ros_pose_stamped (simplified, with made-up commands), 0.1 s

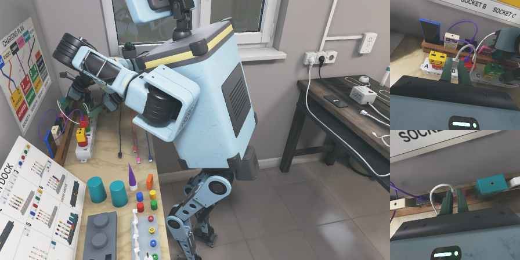R 686 70 929, 57 40 -71, 57 -82 0, 11. L 475 110 967, 71 49 -51, 56 -83 0, 15. Base. Camera -304 855 1580, 30 -76 -58, -93 -38 2
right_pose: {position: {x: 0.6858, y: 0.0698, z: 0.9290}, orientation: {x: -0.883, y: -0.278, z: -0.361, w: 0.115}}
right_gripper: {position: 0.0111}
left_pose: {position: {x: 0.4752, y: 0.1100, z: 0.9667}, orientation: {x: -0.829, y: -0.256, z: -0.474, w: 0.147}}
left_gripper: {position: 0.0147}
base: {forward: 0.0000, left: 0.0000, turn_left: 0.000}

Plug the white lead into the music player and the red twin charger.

right_pose: {position: {x: 0.6858, y: 0.0698, z: 0.9230}, orientation: {x: -0.883, y: -0.277, z: -0.360, w: 0.115}}
right_gripper: {position: 0.0000}
left_gripper: {position: 0.0000}
base: {forward: -0.0001, left: 0.0000, turn_left: 0.000}
